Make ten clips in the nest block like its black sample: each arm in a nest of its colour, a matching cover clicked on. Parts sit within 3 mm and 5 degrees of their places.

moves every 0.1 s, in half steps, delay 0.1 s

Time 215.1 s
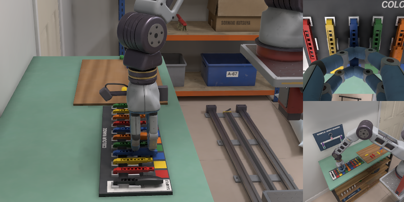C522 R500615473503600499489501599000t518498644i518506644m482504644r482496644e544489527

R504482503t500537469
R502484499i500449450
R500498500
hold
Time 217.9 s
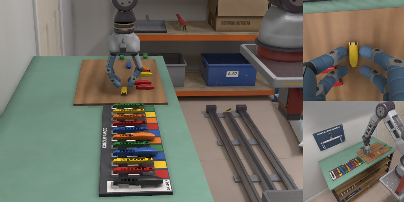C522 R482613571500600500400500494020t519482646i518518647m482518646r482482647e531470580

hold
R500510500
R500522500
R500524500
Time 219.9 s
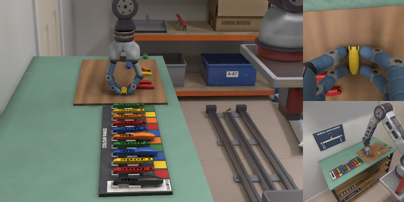C522 R482619571500600500400500495020t519482646i518518646m482518646r482482646e527473579

hold
hold
hold
hold
Rt500502500i500497500m500498500r500503500
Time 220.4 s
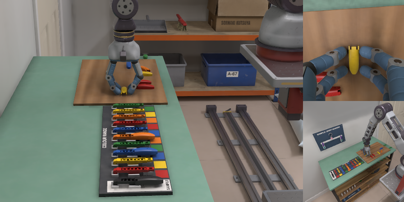C522 R482619571500600500400500495020t519482646i518518647m482518646r482482646e527473579

R500504500t500504500i500495500m500496500r500504500
Rt500504500m500496500r500504500
R500504500t500504500i500495500m500496500r500504500
Rt500499500i500501500m500496500r500505500
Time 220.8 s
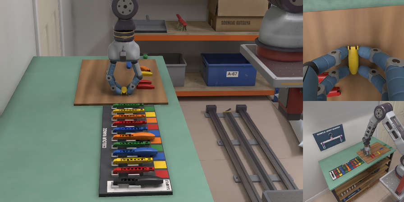C522 R482619571500600500400500495014t519485647i518515647m482515646r482485647e527473579

R500502500t500502499i500496499m500497499r500503499
R500494500t500504498i500494498m500495498r500505498
R500484500
R500470500i500495498m500496498r500504498
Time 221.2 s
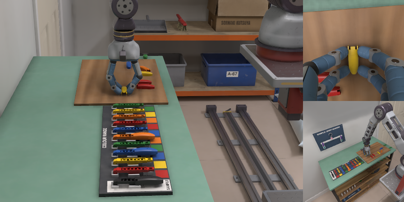C522 R482618571500600500400500495013t519485646i518514647m482514646r482486647e527473579

R500466500t500503499
R500476500
hold
hold
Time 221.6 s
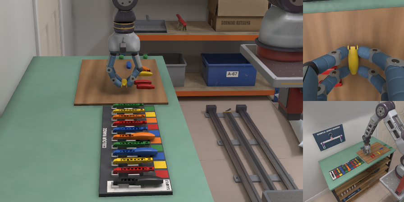C522 R482613571500600500400500495013t519485646i518514646m482514646r482486646e531470580

R502488486500510500500
R505476466500520500500
R511474436501530502500
R515484414500538500500
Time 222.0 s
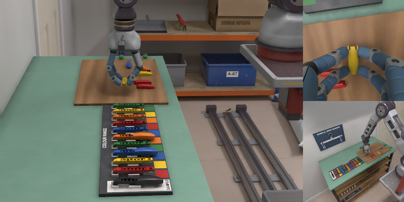C522 R483610566500600500400500504013t519485646i518514646m482514646r482486646e533468579

R520492398500542500500
R520498394500544500500
R520500389500544500500
R520500389500544500500
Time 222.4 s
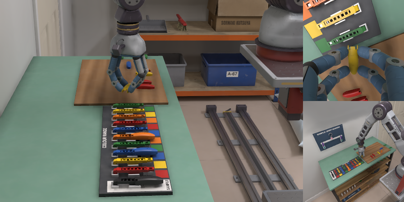C522 R487608546500600501405500533013t519485646i518514646m482514646r482486646e537468568

R520500389500544500500t500504499i500495498r500505498
R519500390498544501500
R519500390498544501500
R520500389498544501500t500503499r500504499
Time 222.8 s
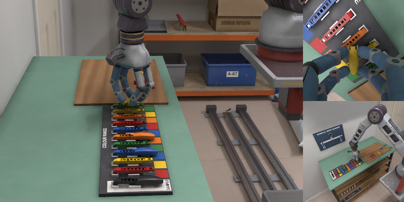C522 R491609523500600501420500560013t519485646i518514646m482514646r482486646e540470555

R520500389500542500500
R520500389499542498500
R520500389497544499500
R521500391498544501500
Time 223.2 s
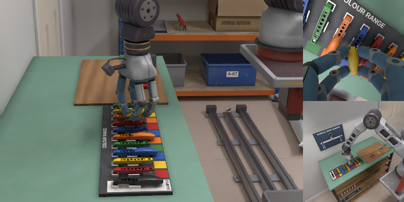C522 R495608500501600501441500581013t519485646i518514646m482514646r482486646e543475543

R519502390500544500500
R519504390500544500500
R518508397498544501500
R519510408498542501500
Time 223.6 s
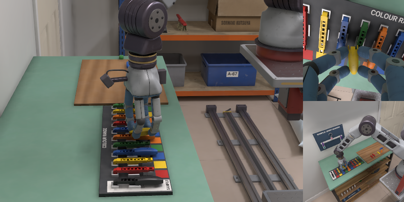C522 R500609478500600501469499595013t519485646i518514646m482514646r482486646e546482532

R512514429500536500500
R509516451500526500500
R505516475498514501500
R502514490
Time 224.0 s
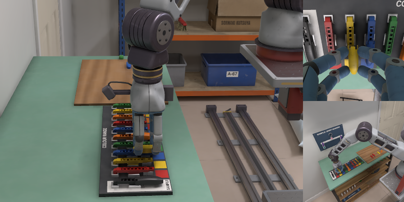C522 R502612465500600501491499600013t519485646i518514646m482514646r482486646e548489523

R499510498
R498510501
hold
hold
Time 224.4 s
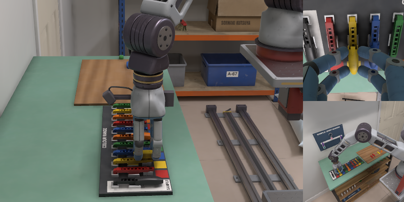C522 R502614464500600500492500600013t519485646i518514646m482514646r482486646e547491522

hold
R500502500
R500506500
R500510500
R500512500
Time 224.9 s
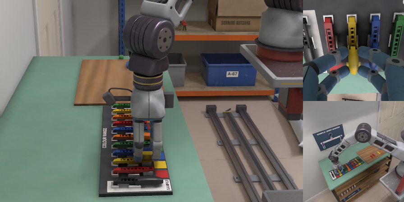C522 R502615464500600500492500600013t519485646i518514646m482514646r482486646e547491522

R500514500
R500514500
hold
R500504500
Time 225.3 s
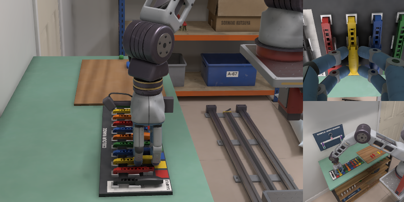C522 R502617464500600500492500600013t519485646i518514646m482514646r482486646e546493521

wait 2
Ri500496499m500497500r500503499
Rt500501500i500499500m500499500r500501500
Rt500499500i500501500m500501500r500499500
hold
Rt500499500i500501500m500501500r500499500
Rt500499500i500501500m500501500r500499500
Rt500498500i500502500m500502500r500498500
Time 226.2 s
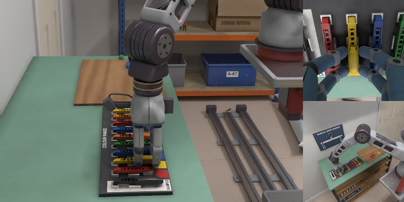C522 R502618464500600500492500600016t519484647i518516646m482516646r482484646e546493521

Rm500501500
Rr500499500
Ri500502500
hold
Ri500502500
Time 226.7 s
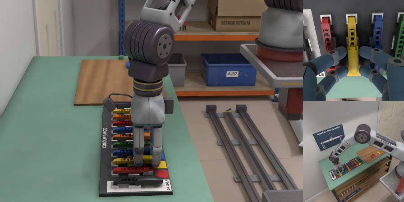C522 R502618464500600500492500600019t519482647i518517646m482517646r482483646e546493521

hold
hold
R500498500
R500492500i500502501
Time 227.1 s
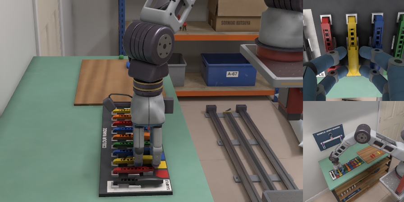C522 R502618464500600500492500600019t519482647i518517646m482517646r482483646e546493521

R498480501500500496500
R497470499500500491500
R497476499501500493500m500501500r500499500
hold
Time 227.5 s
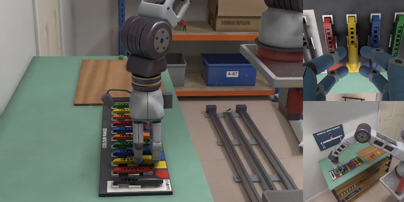C522 R502614464503600500492500600021t519482647i518519647m482517646r482483646e546492522

hold
Rm500501500
Rt500502500i500498500m500499500r500501500
Rt500505500i500495500m500496500r500505500
Ri500495500
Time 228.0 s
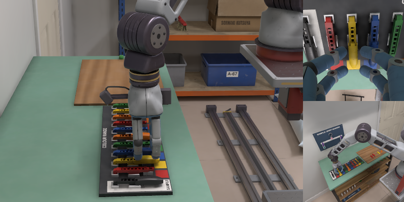C522 R502613464504600501492500600019t519483647i518518647m482517646r482483646e546492522

Rt500505500i500495500m500496500r500505500
Rt500505500i500495500m500496500r500505500
Rt500505500i500495500m500496500r500505500
Rt500505500i500495500m500496500r500505500
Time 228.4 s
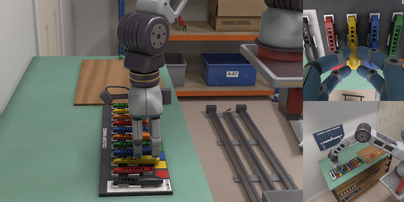C522 R502613464504600501492500600006t519490647i518512647m482512646r482489647e546492522

Rt500505500i500495500m500496500r500505500
R500502500t500504500i500495500m500496500r500505500
R500508500i500496500m500495500
R500516500t500502499i500497498m500499499r500502499
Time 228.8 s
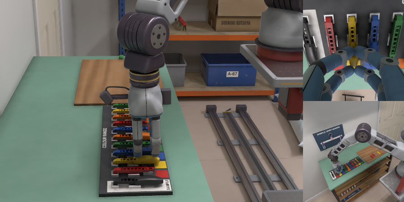C522 R502613464504600501492500600000t519494647i518508648m482508647r482494647e546492522

R501532502t500505498i500492497m500494498r500506498
R502546504t500508497i500488495m500491496r500510496
R502548504
Rr500506497
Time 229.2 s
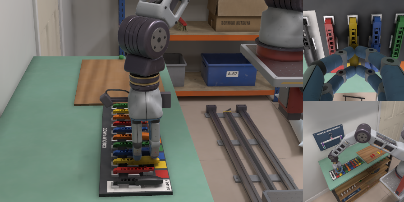C522 R502615464503600499492501600000t518495647i518510648m482510647r482498645e546493522

Rr500505498
R503540505
R502514504
R502488504
R502484504
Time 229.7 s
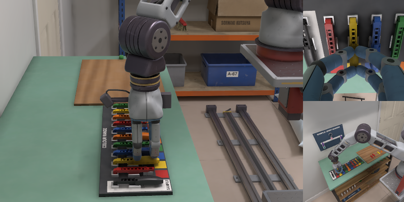C522 R502615464503600500491500600000t518494647i518510648m482510647r482498645e546493522

R501488502
Rt500507496i500488494m500489495r500507496
Rt500508496i500487494m500487495r500509496
Rt500509496i500485493m500486494r500510495
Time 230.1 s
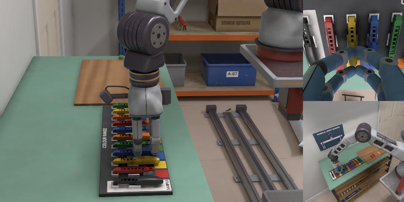C522 R502613464504600501492500600000t518496647i518507647m482508647r482497645e546492523

R500498500500498500500t500509496i500485493r500511495
R500488509500488500500t500504497i500491495m500491495r500505497
R500480522500472500500t500494499i500502498m500502498r500493500
R497478548500454500500t500487500i500511500m500510500r500485501
R498484572500442500500t500487500i500512500r500486501
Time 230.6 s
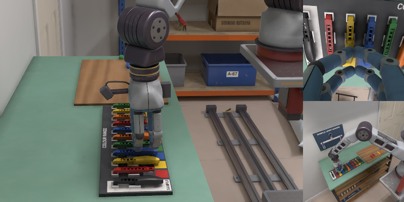C522 R502610467504600501479500598000t518492646i518508646m482509646r482494645e546489524

R497488597500434500500t500492501i500509501
R496496612500432500500m500503500
R496500621500432500500i500501500
R496500621500434500500
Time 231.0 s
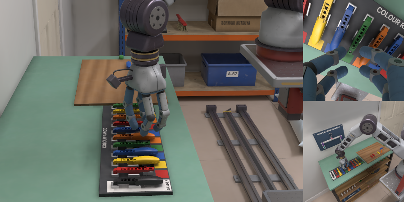C522 R501608487503600502438500578021t518482647i518518647m482518647r482482646e546480533

R497498620501432502500
R497500618501432502500
R497500618500432500500
R495502619500434500500
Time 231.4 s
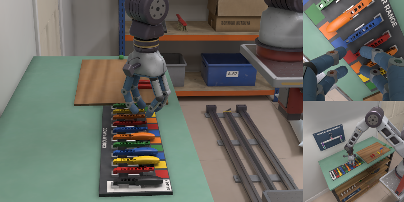C522 R500608512501600502409500541021t518481647i518518646m482518647r482482646e545471545

R496500621500432500500
R496500621500432500500
R496500621502432499500
R497500618502432499500
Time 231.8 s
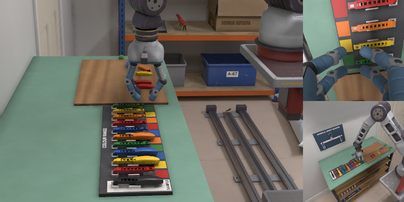C522 R499608537500600501400500496021t518482647i518518646m482518647r482482646e543466559

R497500618500432500500
R495500619500432500500
R495500619500432500500
R495500619502432499500
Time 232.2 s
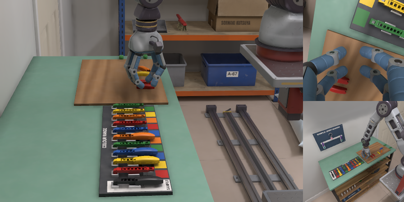C522 R498608561499600501413499450021t518482647i518518646m482518647r482482646e542462572

R497500618502432499500
R497502618502432499500
R495502619500432500500
R497504618499432498500
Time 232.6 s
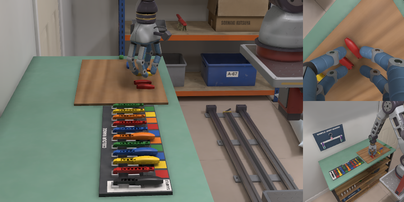C522 R497608585499600500445499416021t518482647i518518646m482518647r482482646e540461587

R497510609501432497500
R497518596502434499500
R497522571503446501500
R497520548502460499500
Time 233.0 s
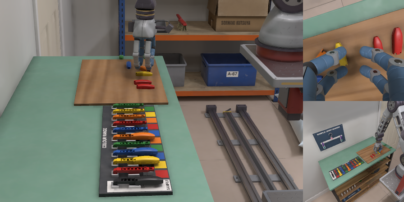C522 R496611606500600499488499401021t518482647i518518646m482518647r482482646e538463601

R500514522502476499500
R499506507
hold
hold
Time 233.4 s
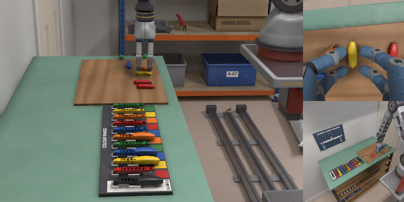C522 R496613611500600500503500400021t518482647i518518646m482518647r482482646e536465605

R500510500500502500500
R498520501
R498524501
R500520500
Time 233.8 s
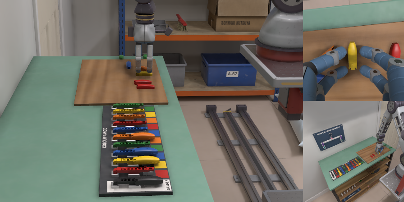C522 R496616611500600500502500400021t518482647i518518646m482518647r482482646e534466605

R500516500
R500514500
R500508500
hold
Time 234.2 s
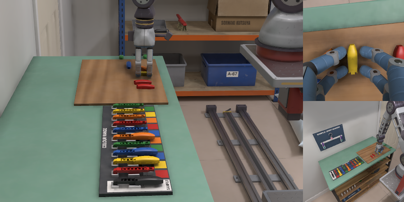C522 R496619611500600500502500400021t518482647i518518646m482518646r482482646e532469605

hold
hold
hold
hold
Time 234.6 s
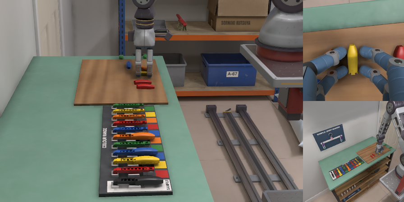C522 R496619611500600500502500400020t518482647i518518646m482518646r482482646e532469605

hold
Rt500501499
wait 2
Rt500499500
hold
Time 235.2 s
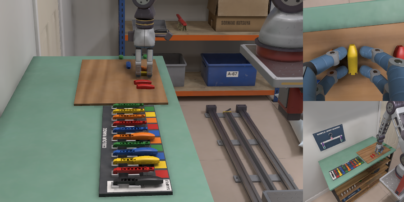C522 R496619611500600500502500400019t518483646i518518646m482518646r482482646e532469605

hold
hold
hold
hold
R500502500i500499500m500499500r500501500
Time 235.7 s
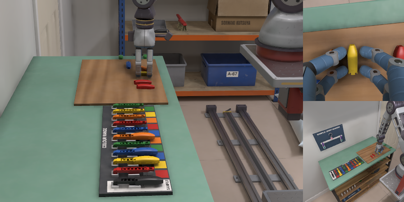C522 R496619611500600500502500400020t518482646i518518646m482518646r482482646e532469605

R500504500t500504500i500495500m500495500r500504500
hold
Rr500504500
Rt500504500i500495500m500498500r500501500
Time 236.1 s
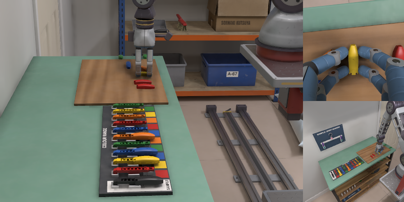C522 R496619611500600500502500400014t518485646i518515647m482515647r482484646e532469605

R500502500t500501500i500497499m500497499r500503499
R500494500t500503499i500494498m500494498r500506498
R500484500i500495498
R500470500t500502499i500496499m500496499r500504499
R500466500
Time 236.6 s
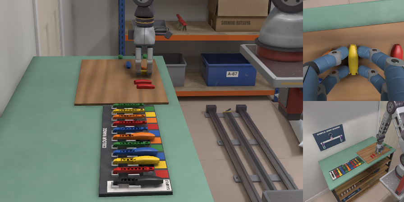C522 R496617611500600500502500400012t518485646i518514646m482514646r482485646e533468605

R500476500
hold
hold
hold
R500488487
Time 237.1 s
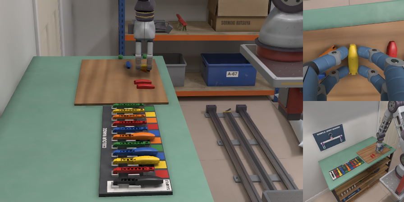C522 R496613611500600500502500400013t518485646i518514647m482514647r482485646e536465604

R501476470
R500474442500498500500
R498484420
R500492402500498500500
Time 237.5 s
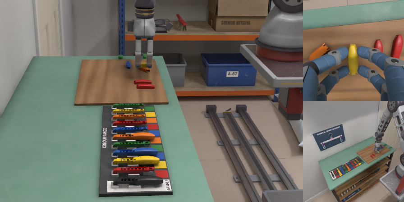C522 R496609603500600500502500400013t518485646i518514647m482514647r482485646e539462600

R499496395500498500500
R500498393
R498500394498498501500
R500500393498498501500
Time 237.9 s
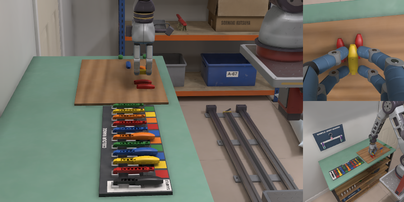C522 R496608581500600501504501400013t518485646i518514647m482514647r482485646e539462588

R499502391498496501500
R500500393
R498500394
R498500394499498498500
